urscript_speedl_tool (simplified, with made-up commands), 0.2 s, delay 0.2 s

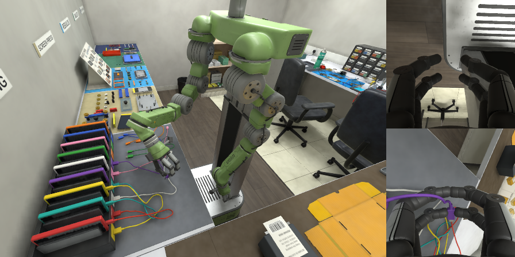R -59 603 440, 54 74 -40, 59 -68 -43, 0, tips 19 -5 131, 18 4 131, -18 12 130, -18 -12 129. L 246 1033 600, 25 96 9, -35 0 94, 30, tips 18 23 147, 18 -23 147, -18 -23 147, -18 23 147. Base. Camera 1495, 3 63 78, 100 -4 0

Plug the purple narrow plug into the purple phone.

right: speedl(in_tool([-0.138, -0.029, -0.142, -0.82, -0.71, 0.45]), a=5)
right: rq_move(255)
right: set_thumb([0.000, 0.000, 0.000])
right: set_index([0.000, 0.000, 0.000])
right: set_middle([0.000, 0.000, 0.000])
right: set_ring([0.000, 0.000, 0.000])
left: speedl(in_tool([0.000, 0.000, 0.000, 0.00, 0.00, 0.00]), a=5)
left: rq_move(194)
left: set_thumb([0.000, 0.000, 0.000])
left: set_index([0.000, 0.000, 0.000])
left: set_middle([0.000, 0.000, 0.000])
left: set_ring([0.000, 0.000, 0.000])
set_base([0.000, 0.000, 0.00])
